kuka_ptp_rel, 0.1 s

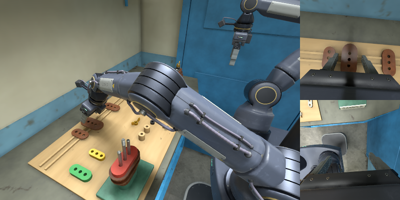R joints -3 -31 -3 113 -22 98 -2, 199 -321 288, 0 0 -100, 0 -100 0, 110. L joints -3 59 16 61 -54 44 -143, 722 113 70, 50 -1 -87, -1 -100 0, 68. Torso joints 500. Base. Camera 250 502 534, 34 -76 -56, -91 -42 2

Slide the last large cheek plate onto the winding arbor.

L: PTP_REL {A1 0.02, A2 0.40, A3 -0.33, A4 0.26, A5 -0.26, A6 -0.66, A7 0.43}
